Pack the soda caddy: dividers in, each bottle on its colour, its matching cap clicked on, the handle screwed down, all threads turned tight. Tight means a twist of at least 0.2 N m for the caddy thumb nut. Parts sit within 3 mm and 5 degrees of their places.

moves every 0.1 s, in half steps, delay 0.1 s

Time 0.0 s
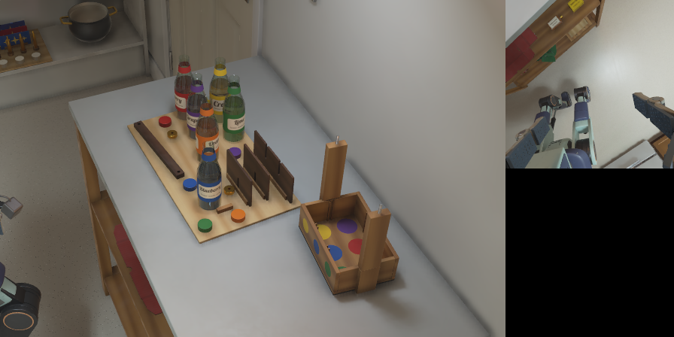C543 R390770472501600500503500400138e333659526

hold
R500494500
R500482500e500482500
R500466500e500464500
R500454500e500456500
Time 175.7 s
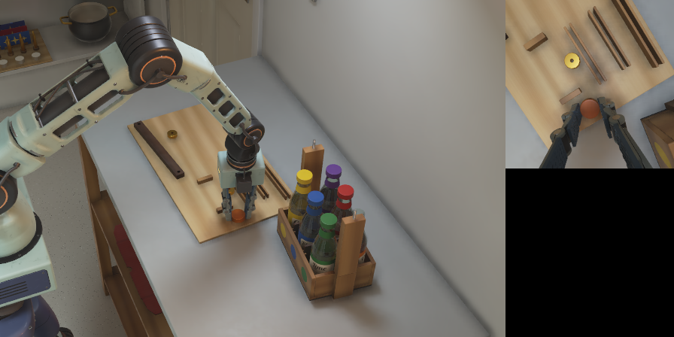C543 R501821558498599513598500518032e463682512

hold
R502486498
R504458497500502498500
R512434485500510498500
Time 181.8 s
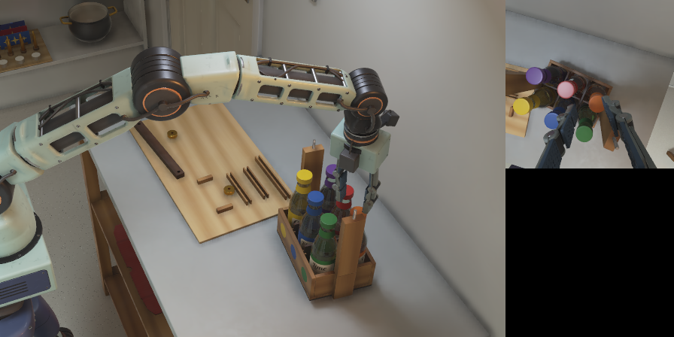C543 R557769521507599511584500446047e468685497

R415490566498474502500
R413494566498476502500
R413500568498474502500
R415506568498474502500
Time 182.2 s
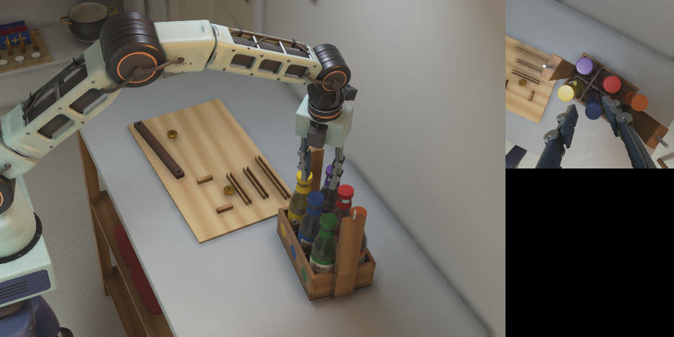C543 R540767535504599510593500462047e457672501

R417512567498476502500
R422518565498478502500
R424526563496478502500
R424534563496476502500
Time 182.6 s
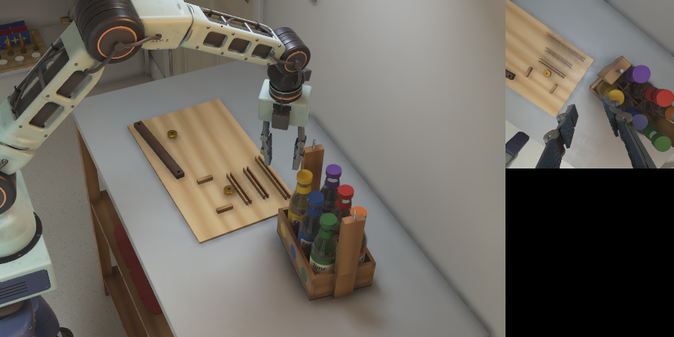C543 R522769549503600509598499480047e449665505

R423538567498474502500
R425540568498474502500
R427544568498474502500
R427546568498476500500
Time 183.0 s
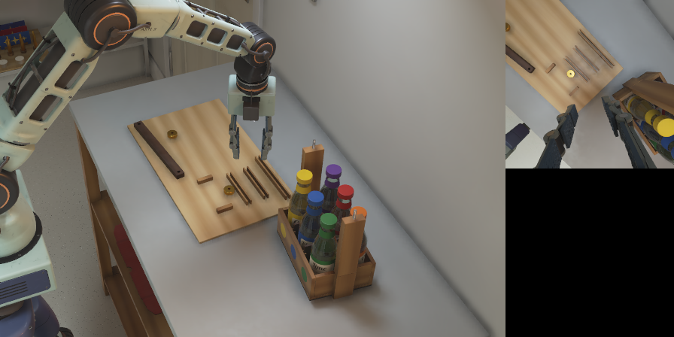C543 R505778564501600506600499499047e445664512

R428548566498476500500
R428546566498476500500
R430548566498476500500
R428548566498476500500
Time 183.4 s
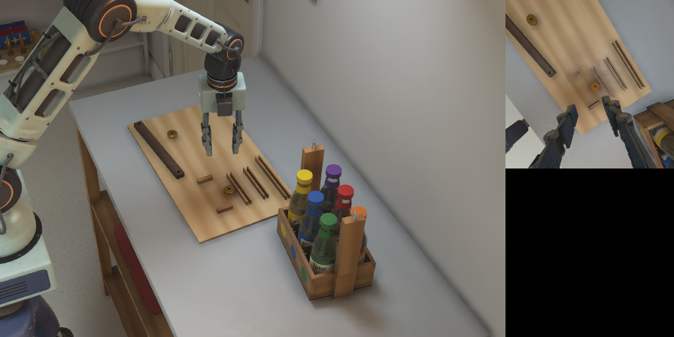C543 R489788578500600504598499517047e444666521

R428546566498476500500
R430546566498476500500
R430548566498476498500
R427548568498474498500
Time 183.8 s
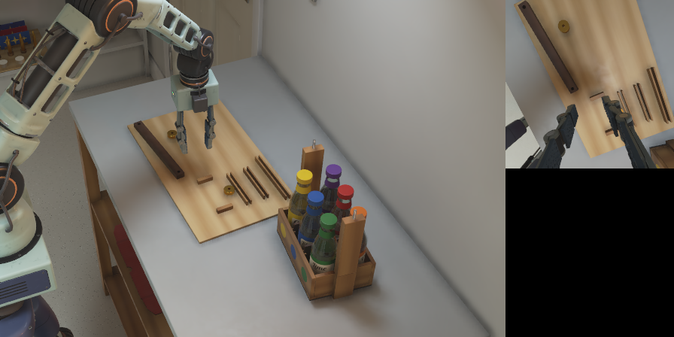C543 R473798593500600502594500535047e442671532

R430546564498476500500
R432546562500480500500
R443538554500486500500
R455528543500492498500
